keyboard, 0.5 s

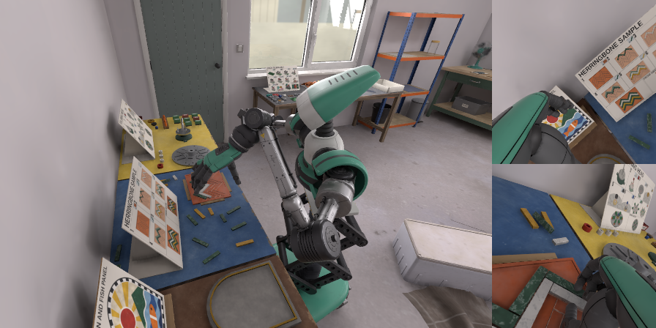R -230 827 1126, -19 98 -9, -90 -14 41, 10, tips 18 29 106, 17 65 108, 6 43 74, -10 41 66, -21 39 59. L -67 434 562, 0 100 0, 98 0 20, 96, tips 15 12 123, 21 -106 124, 4 -106 125, -13 -107 122, -28 -104 102. Base. Camera 837, 2 55 84, 100 -3 0

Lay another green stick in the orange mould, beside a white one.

R> d28 r27 s63 k1 q25 l1
